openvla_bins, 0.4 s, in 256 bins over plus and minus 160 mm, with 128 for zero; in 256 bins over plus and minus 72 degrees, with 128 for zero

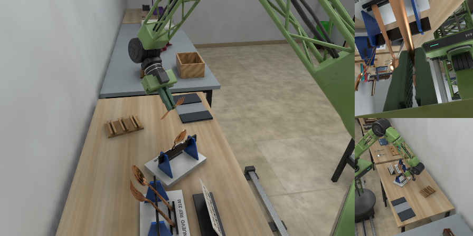R -15 -25 802, 42 90 -11, 82 -33 47, 6. Base. Camera 582, -1 -84 -55

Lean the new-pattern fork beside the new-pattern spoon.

158 173 78 110 126 111 0 128 128 128
